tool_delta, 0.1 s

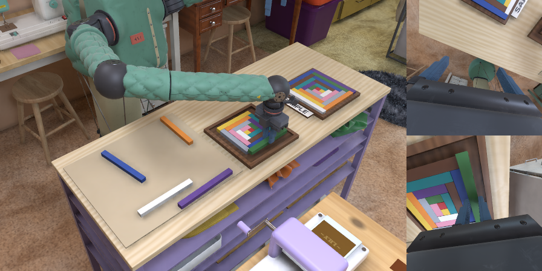R 229 937 1020, 0 100 1, 64 0 -77, 19. L 295 693 1532, 0 100 0, -64 0 -77, 110. Camera 983, 0 67 74, 100 0 0

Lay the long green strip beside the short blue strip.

R499498506500500500498 L500500500
